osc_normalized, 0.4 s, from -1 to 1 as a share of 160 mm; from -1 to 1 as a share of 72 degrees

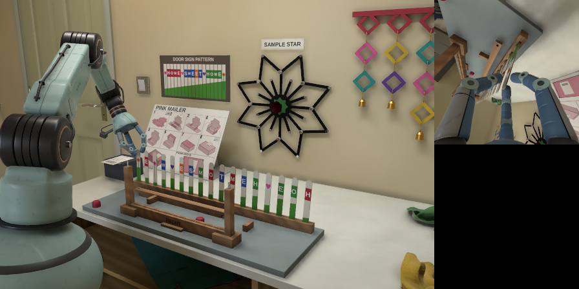R 451 313 159, 7 -53 -85, 99 14 0, 17, tips 0 -17 147, 15 8 147, -15 8 147. Base. Camera -364 -849 522, 71 66 -24, 68 -73 -2

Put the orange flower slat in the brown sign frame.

[0.000, 0.000, 0.000, 0.000, 0.000, 0.000, 0.96, 0.000, 0.051, -0.002, -0.050, -0.027, 0.001, 0.050, -0.027, 0.001, 0.000, 0.000, 0.000]
